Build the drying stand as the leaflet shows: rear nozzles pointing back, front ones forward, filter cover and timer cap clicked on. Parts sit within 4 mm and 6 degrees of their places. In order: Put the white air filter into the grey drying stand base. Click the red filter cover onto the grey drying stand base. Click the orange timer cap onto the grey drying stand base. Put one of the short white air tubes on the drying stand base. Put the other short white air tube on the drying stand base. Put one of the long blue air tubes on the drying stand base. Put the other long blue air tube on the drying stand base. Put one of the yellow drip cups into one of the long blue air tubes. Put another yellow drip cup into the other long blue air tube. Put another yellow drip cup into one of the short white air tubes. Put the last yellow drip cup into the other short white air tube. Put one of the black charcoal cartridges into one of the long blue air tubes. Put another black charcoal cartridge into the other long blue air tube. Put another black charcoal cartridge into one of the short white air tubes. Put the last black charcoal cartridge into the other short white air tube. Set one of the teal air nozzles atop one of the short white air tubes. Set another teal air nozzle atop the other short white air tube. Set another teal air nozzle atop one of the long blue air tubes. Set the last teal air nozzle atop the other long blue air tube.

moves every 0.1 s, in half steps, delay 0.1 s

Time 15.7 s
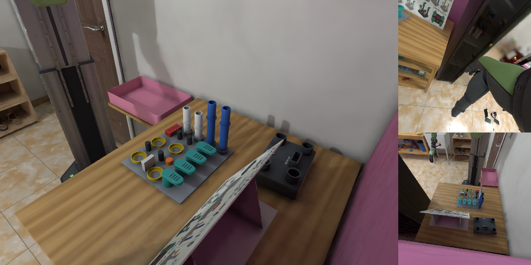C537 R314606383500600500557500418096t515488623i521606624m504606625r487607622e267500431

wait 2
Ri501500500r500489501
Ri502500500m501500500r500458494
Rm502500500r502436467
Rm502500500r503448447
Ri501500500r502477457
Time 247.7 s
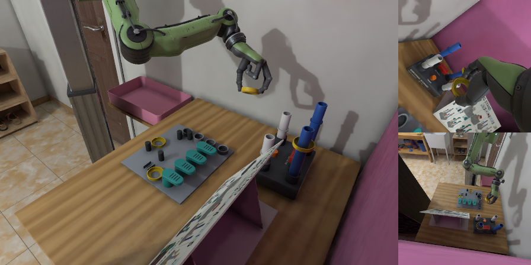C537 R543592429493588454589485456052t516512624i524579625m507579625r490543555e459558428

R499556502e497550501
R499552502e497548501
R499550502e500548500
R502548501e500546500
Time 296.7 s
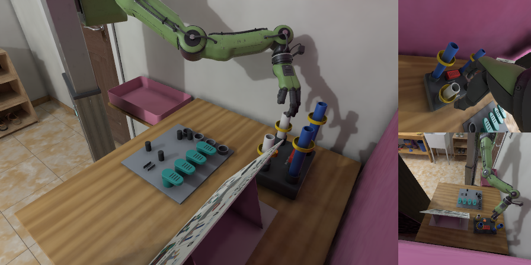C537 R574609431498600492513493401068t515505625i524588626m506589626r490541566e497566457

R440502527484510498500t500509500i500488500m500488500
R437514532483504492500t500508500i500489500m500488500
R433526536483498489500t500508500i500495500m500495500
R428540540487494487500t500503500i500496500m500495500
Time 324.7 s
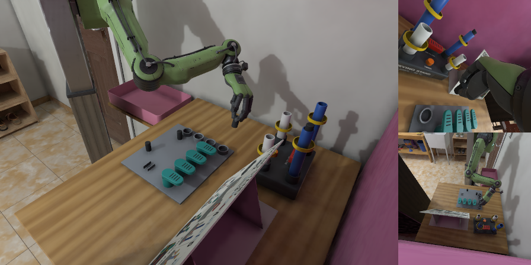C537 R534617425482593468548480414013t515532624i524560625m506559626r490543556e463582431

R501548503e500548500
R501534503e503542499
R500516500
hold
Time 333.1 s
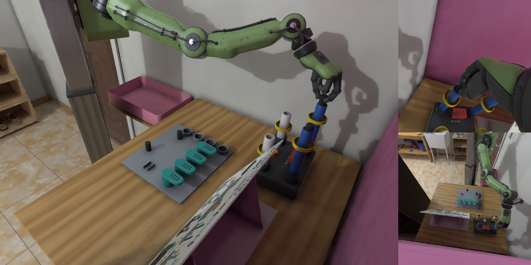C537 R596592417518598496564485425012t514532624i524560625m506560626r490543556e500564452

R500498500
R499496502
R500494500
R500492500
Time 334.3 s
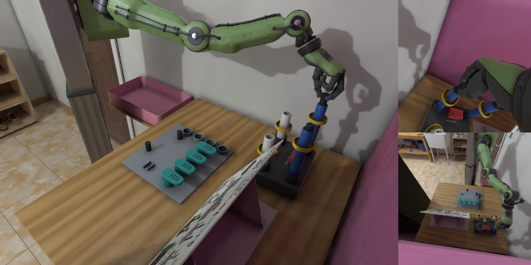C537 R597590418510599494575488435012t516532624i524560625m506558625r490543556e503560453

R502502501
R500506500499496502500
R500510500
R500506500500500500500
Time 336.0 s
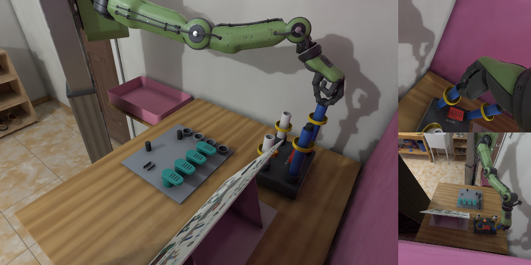C537 R597595417507599493578490438012t516532624i523560625m506559625r490543556e503558455

hold
hold
Rt500509498i499495499m500496499
Rt500501500i500499500m500499500
Rt500498500i500501500m500501500
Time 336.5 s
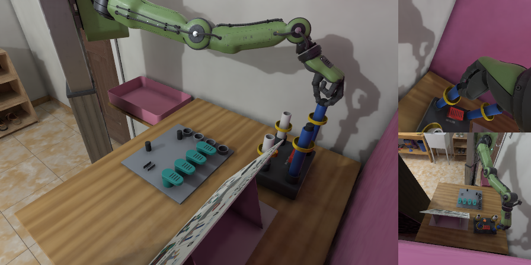C537 R597595417507599493578490438013t516532624i523560625m506559626r490543556e503558455

Rt500497500i500503500m500503500
Rt500497499i500504499m500504499
Rt500493500i500509500m500511500r500499503
Rt500493500m500509500r500499505
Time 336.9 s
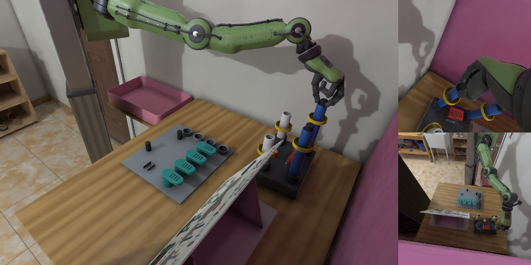C537 R597595417507599493578490438019t515529625i523563625m506562626r490543556e503558455

Rt500495500i500505501r500499505
Rt500499500m501502500r500499506
Rr500499505
R499490502500498500500r500499504
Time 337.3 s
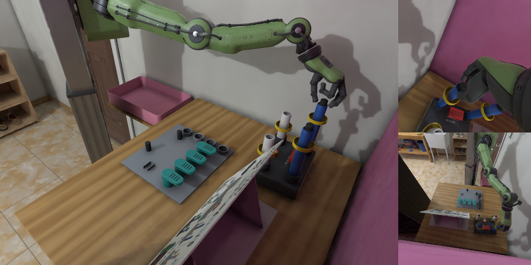C537 R597595417507599493578490438033t515523624i524571625m506570626r490541561e503558455

R499474502
R497460501500498500500r500500501
R492454498501498503500r500500501
R481458496501500507500
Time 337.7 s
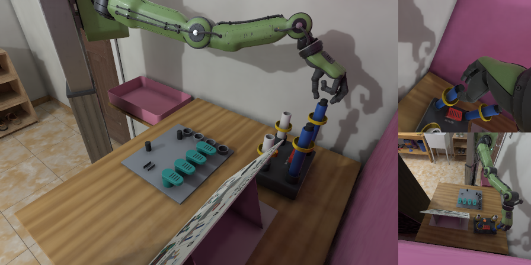C537 R597591418507599493579490439033t515523624i524571626m507571626r490540565e504557454

R464472494500504512500
R453488494497508517500e492520486
R444500494495510520500
R440508496493510521500
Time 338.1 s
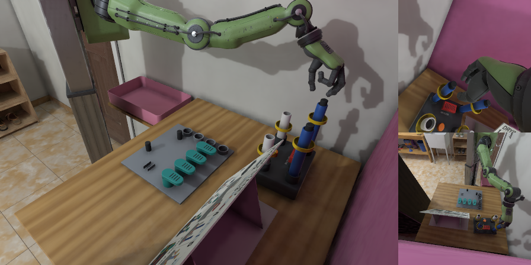C537 R591585416499600493578496437033t515523624i524571626m507571626r490540566e503558452

R435524502489508524500
R436532508487506523500
R437544510486504522500
R438554513482502520500
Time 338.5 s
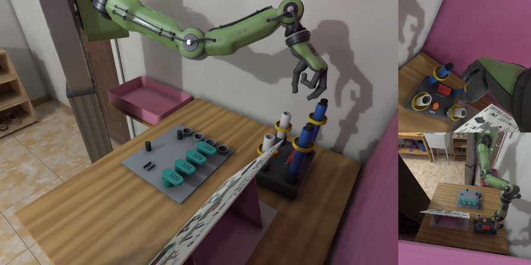C537 R578588416484598486574502433033t515523624i524571626m507571626r490540566e498565448

R436562517483502518500
R435570518483502518500
R432578519484500516500
R431584521485502515500
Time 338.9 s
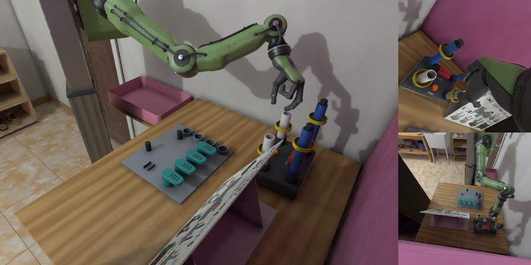C537 R564601419471592474573503431033t515523624i524571626m507571626r490540566e490578444

R429586520489504512500
R431582516492508509500
R435576514495514509500
R443564512499516506500
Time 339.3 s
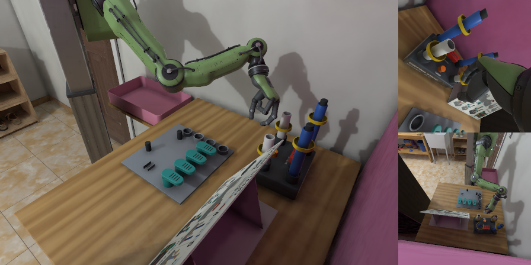C537 R549618422463587467571503429033t515523624i524571626m507571626r490540566e479588440

R456548510498516503500
R468532505499512502500
R477520503499510502500
R487510502
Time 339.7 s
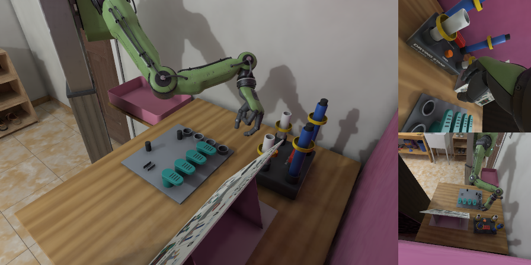C537 R539628424458585470563503422033t515523624i524571626m507571626r490540566e473593439

R495504502
hold
R500500500
hold
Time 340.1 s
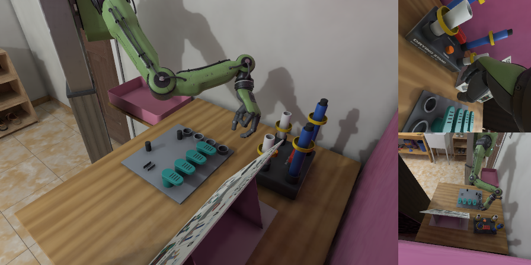C537 R537630424456585471561504421033t515523624i524571626m507571626r490540566e472594439

R500496500
R500488500e500486500
R500472500e500472500
R500458500e500460500
R499448502e503454499
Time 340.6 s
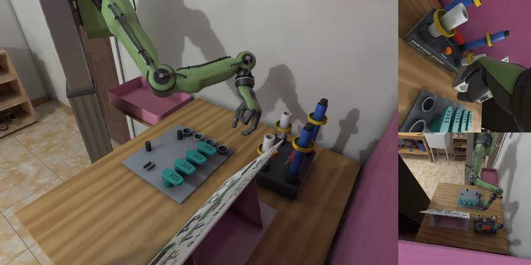C537 R538626424456585471561504421033t515523624i524571626m507571626r490540566e472591439

R500442500e503450499
R500448500e501452498
R500452500e500454500
R500456500e500456500
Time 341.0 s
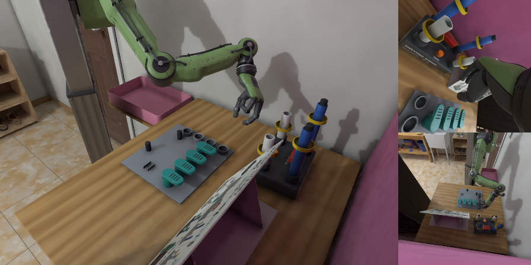C537 R538615424456585470561504421033t515523624i524571626m507571626r490540566e472581439

R500456500e500456500
R498454499e500456500
R497454501e500454500
R497454501e500454500
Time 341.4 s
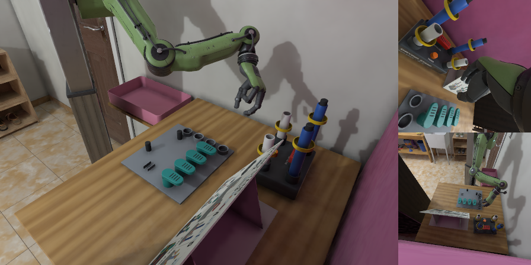C537 R538606424456585470561504421033t515523624i524571626m507571626r490540566e472572439

R500452500e500454500
R500456500e500454500
R500464500e499458502
R500480500e497474501
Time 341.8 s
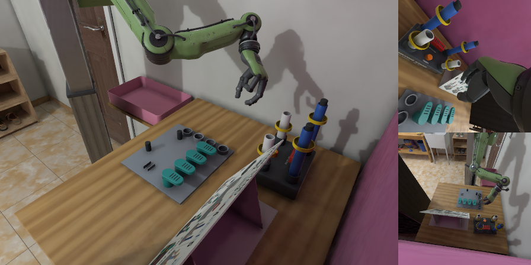C537 R538596424456585470561504421033t515523624i524571626m507571626r490540566e472562439

Re499490502
hold
hold
hold
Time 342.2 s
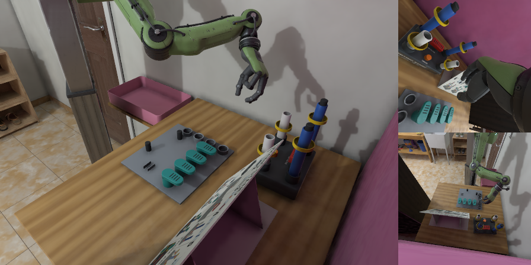C537 R538595424456585471561504421033t515523624i524571626m507571626r490540566e472559439

R499498502
R495504502499502497500
R485518503498506495500
R470534504498512492500
R455550507497516489500
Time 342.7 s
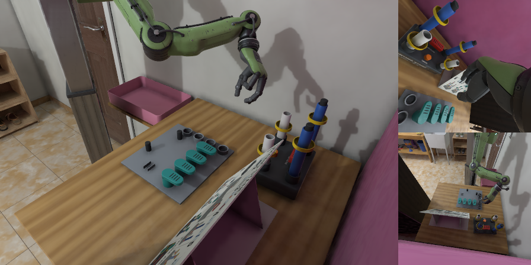C537 R536596424457586471560502420033t515523624i524571626m507571626r490540566e471559439

R442558509496520486500
R433558508495520484500
R432554508495520484500
R430550507496520482500
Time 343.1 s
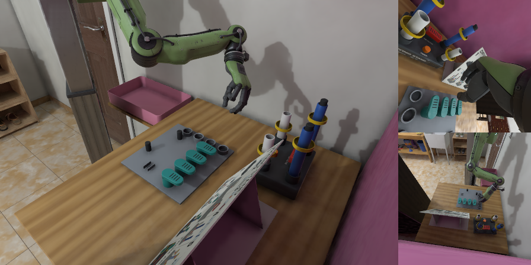C537 R526608426462589473549495413033t515523624i524571626m507571626r490540566e461563436

R429546508496520482500
R427542507497518480500
R426540509497518480500
R425536511500520479500
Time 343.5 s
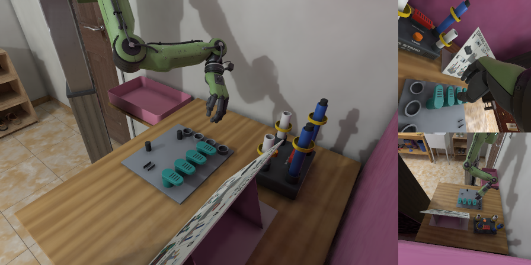C537 R511618427471592475535486407033t515523624i524571626m507571626r490540566e449566432

R424536513502520480500
R421536513504520481500
R420538512505522482500
R418538511505522482500
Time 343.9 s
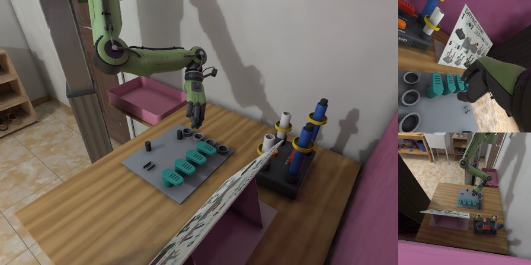C537 R496625429482596479520483403033t515523624i524571626m507571626r490540566e436566429

R415538512506524485500
R415536512506526485500
R416536510505526487500
R415536508506526490500
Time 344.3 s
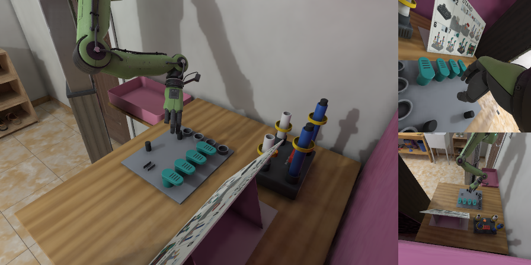C537 R479633432490598485501485401033t515523624i524571626m507571626r490540566e423565428

R415536508506528490500
R419534505503528490500
R429530504504524493500
R445524504502520497500
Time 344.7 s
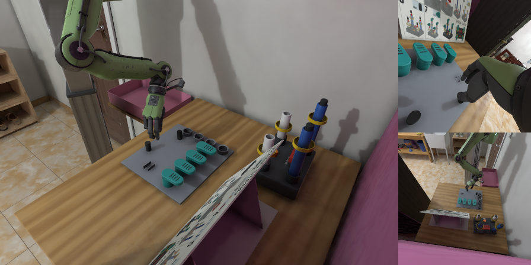C537 R462640433496599490481490402033t515523624i524571626m507571626r490540566e411564428

R463516505501514498500
R480510503501508498500
R491506500
hold
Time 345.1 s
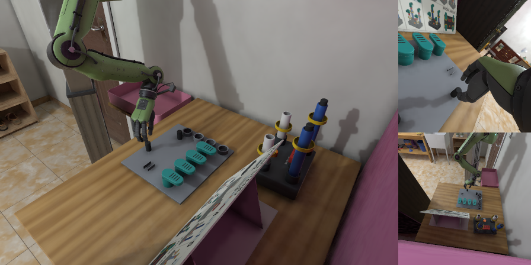C537 R454644433498600491471491405033t515523624i524571626m507571626r490540566e406564430

hold
hold
R502510501500504500500
R503522502499506502500
R501530503499508502500
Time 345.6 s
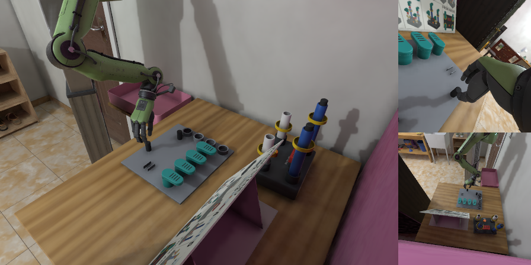C537 R453645433498600491470491405033t515523624i524571626m507571626r490540566e406565430

R501528503500510500500
R500524500500508500500
R500516500500506500500
R500508500
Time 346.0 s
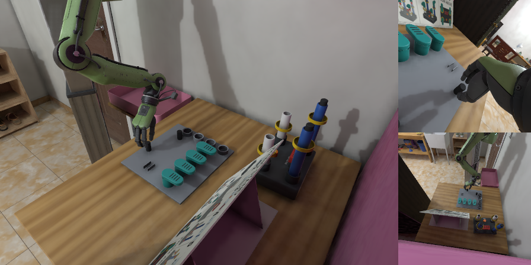C537 R454651433497600492464491407033t515523624i524571626m507571626r490540566e407568434

hold
R500500500
Rt500505500i500495500m500495500
Ri500494500m500494500
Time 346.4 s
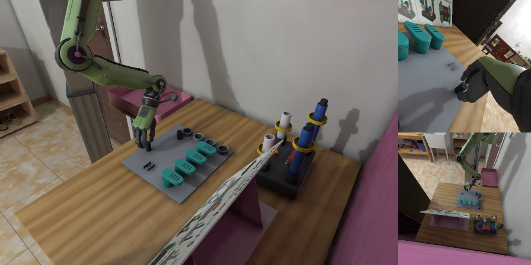C537 R453652433496600492463491408032t515523624i524571626m507571626r490540566e407569435

Rt500505500i500494500m500494500
Rt500505500i500494500m500494500
Rt500504500i500494500m500494500
Rt499504500i500494500m500494500
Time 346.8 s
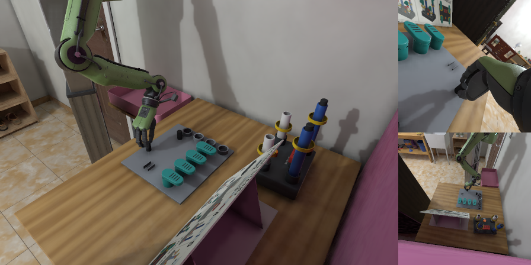C537 R453652433496600492463491408018t516530625i524563626m507563626r490540566e407569435

Rt499500500i500499500m500493500
Rt500507498i499497499m500497498r500500499
Rt502515495i499494497m499495496r500500497
Rt502516495
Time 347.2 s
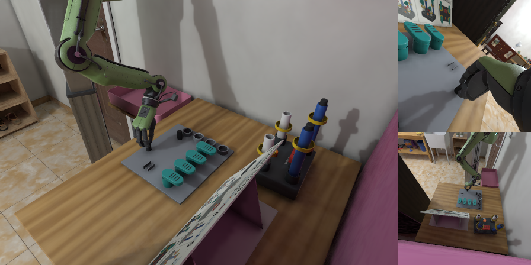C537 R453652433496600492463491408015t515530625i523560626m507560626r490540566e407569435

R500498500t501514496m499494497r500500497
R500490500500498500500i499493498r500500497
R500482500500494500500m500493497
R500474500500492500500t501514496i498492498r500500497
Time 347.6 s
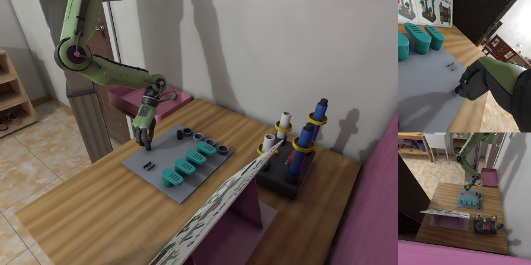C537 R454651433497600491464491407013t515532624i524560625m506560625r490540561e407569434

R500472500500490500500m500492497r500500497
R500476500500492500500
R500482500500494500500t502515495r500501498
Rr500501498
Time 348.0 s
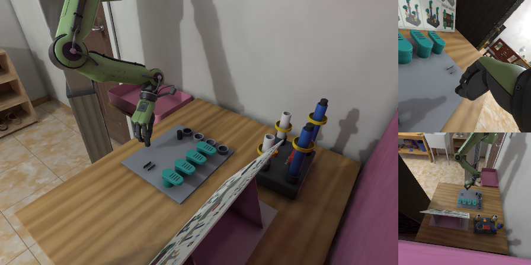C537 R454646433497600491470491405013t515532624i524560625m506560625r490540558e406565431

Rt502516495
R499500502i499492497r500501499
Ri499491497m500492497
Rt502517495r499501499
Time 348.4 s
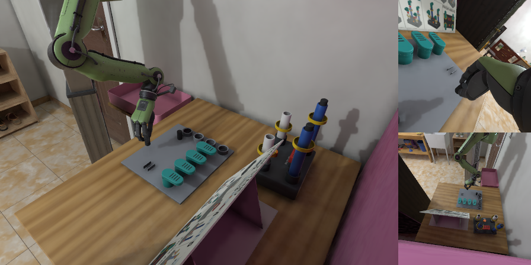C537 R454645433497600491470491405013t515532624i524560625m506560625r490542556e406565430

hold
R505496498500498500500t502518494i498491497m499491496r500501499
R514492496498496499500
R534484492497494498500
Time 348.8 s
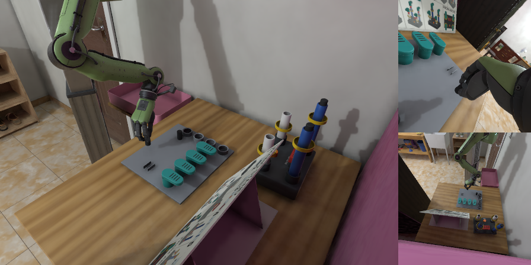C537 R454644433497600491471491405013t515532624i524560625m506560625r490543556e406565430

R562476484494492494500m500491496
R586468477491492492500
R595466473488492493500
R598464472487492495500
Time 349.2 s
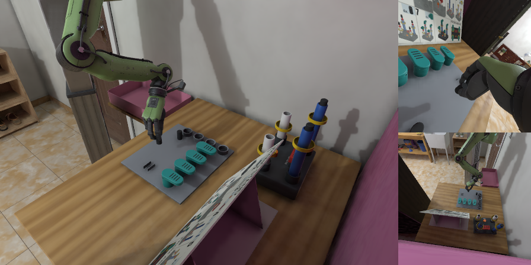C537 R468639430502599486476487404012t515532624i524560625m506560625r490543555e413565428

R596460469486494497500
R594458468486496497500
R591454464488498498500
R590452463487498499500
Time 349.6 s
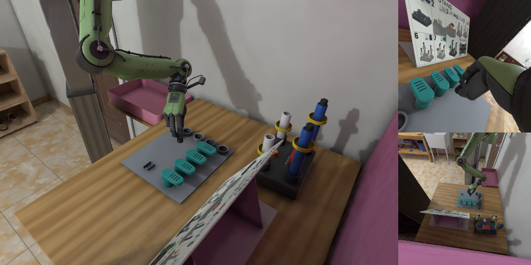C537 R488631423505597477479479405012t515532624i524560625m506560625r490543555e427565427

R588448462487500502500
R588448462489502503500
R585446458490504506500
R585444458493504508500
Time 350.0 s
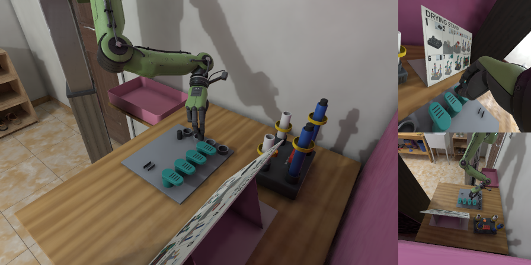C537 R506621415503595469479471407012t515532624i524560625m506560625r490543555e442564428

R584442457497506510500
R585444458503508511500
R584448460510508510500
R583454466514506508500
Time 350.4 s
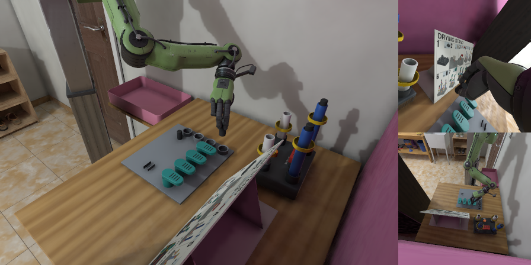C537 R523610406494595470476469408012t515532624i524559625m506560625r490543555e458561431

R581458474519502504500
R581462479520500497500
R579468482520498493500
R573476484519494490500i497490496
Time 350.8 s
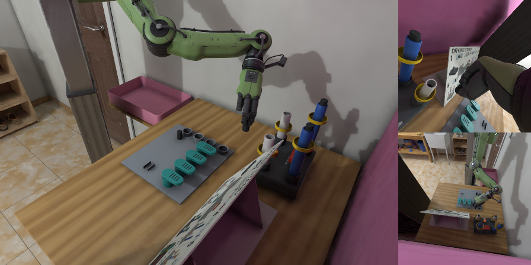C537 R540602402491598483475481405012t515532624i524559625m506560625r490543555e474555437

R568486485517492486500
R557500488512490486500
R541514493509488489500
R525522496504488493500
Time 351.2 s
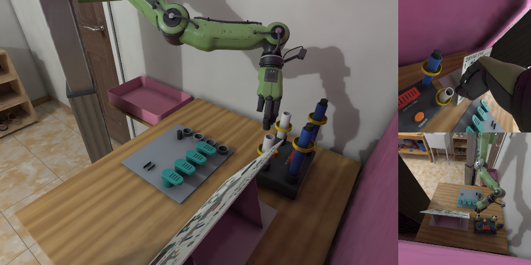C537 R553600399500600494480494402013t515532624i523560625m506560625r490543555e485548442

R513522498502492497500
R504518500501494498500
hold
R500502500
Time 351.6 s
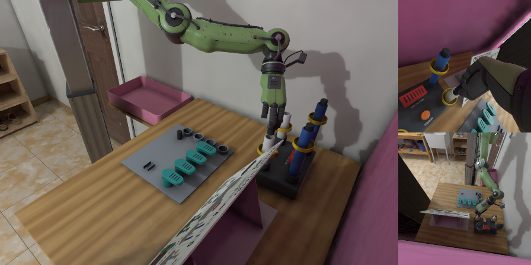C537 R556604399502600496485497401013t515532624i523560625m506560625r490543555e486548444

hold
hold
R498504499501502498500
R498508499
R498510499
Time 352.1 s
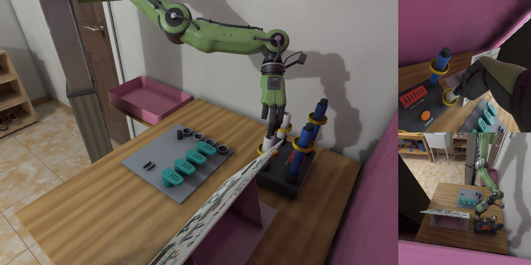C537 R556605399503600496484497401013t515532624i523560625m506560625r490543555e486548444

R499508502
R499510502500498500500
R500514500500496500500
R500514500500496500500
